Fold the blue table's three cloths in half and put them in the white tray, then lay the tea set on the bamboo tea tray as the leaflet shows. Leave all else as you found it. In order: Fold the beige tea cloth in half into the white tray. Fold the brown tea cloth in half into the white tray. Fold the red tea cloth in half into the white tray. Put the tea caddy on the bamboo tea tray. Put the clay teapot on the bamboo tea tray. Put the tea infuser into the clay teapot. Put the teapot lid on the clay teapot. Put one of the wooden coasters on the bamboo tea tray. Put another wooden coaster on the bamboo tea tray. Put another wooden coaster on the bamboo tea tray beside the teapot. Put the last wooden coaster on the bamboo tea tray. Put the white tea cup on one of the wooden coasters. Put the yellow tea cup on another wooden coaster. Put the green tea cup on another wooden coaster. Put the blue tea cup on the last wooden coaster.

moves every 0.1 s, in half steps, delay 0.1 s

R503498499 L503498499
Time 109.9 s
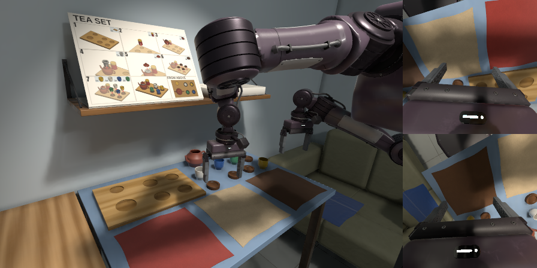C518 R600583460500600500406500466110e674561420 L523591411500600500406500466110e512497343

R503494499 L503494499
R503484499e497484501 L503482499e499484502
R503470499e498468499 L503468499e499466502
R503458499e497458501 L503456497e499458502
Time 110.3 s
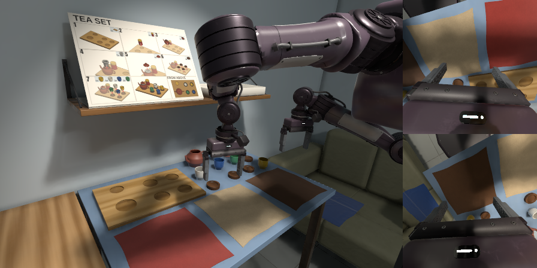C518 R600580460500600500406500466110e674560420 L523588412500600500406500466110e512496343

R503448497e494458504 L502448496e501460498
R501448498e494458504 L503448499e501460498
R501458498e497458503 L503456499e499458502
R503460499e499458502 L503458499e498456504
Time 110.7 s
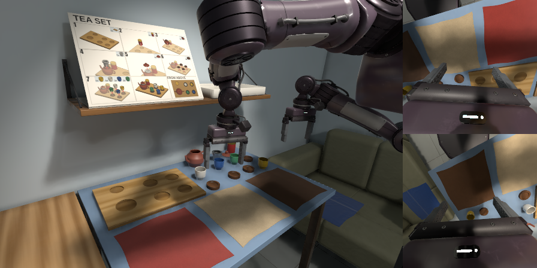C518 R600569460500600500406500466110e673551420 L523577412500600500406500466110e512488343

R504460500e499458502 L503460497e498454504
R504458500e497458501 L503458497e498454504
R503458497e497460501 L501456498e499456502
R502460496e497460501 L503458499e499458502
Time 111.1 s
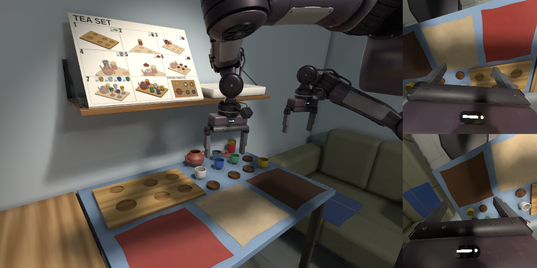C518 R600560460500600500406500466110e673541420 L523568412500600500406500466110e512478343

R503464499e498460499 L503464497e498456504
R503472499e501460498 L503472499e496452509
R503484499e500476500 L503484499e497468507
hold
